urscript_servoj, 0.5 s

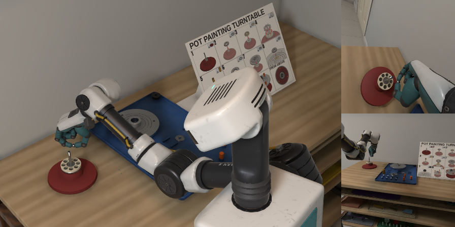R joints 61 -1 60 17 -81 -27, 710 -172 841, 0 0 -100, 87 50 0, 1, tips 18 34 106, 19 56 109, 6 45 65, -10 42 58, -22 41 53. Torso joints 245. Base. Camera -277 617 1930, 49 -62 -62, -78 -62 0
servoj([1.0649, -0.0094, 1.0503, 0.2983, -1.4187, -0.4764])
rq_move(252)
set_thumb([0.018, 0.034, 0.106])
set_index([0.019, 0.056, 0.109])
set_middle([0.006, 0.045, 0.065])
set_ring([-0.010, 0.042, 0.058])
set_little([-0.022, 0.041, 0.053])
set_torso([0.245])
set_base([0.000, 0.000, 0.0000])

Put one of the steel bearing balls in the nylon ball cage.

servoj([1.0214, -0.0094, 0.9679, 0.3061, -1.2976, -0.5146])
rq_move(255)
set_thumb([0.018, 0.038, 0.105])
set_index([0.020, 0.053, 0.106])
set_ring([-0.010, 0.041, 0.059])
set_little([-0.021, 0.040, 0.054])
set_base([0.000, 0.000, 0.0003])
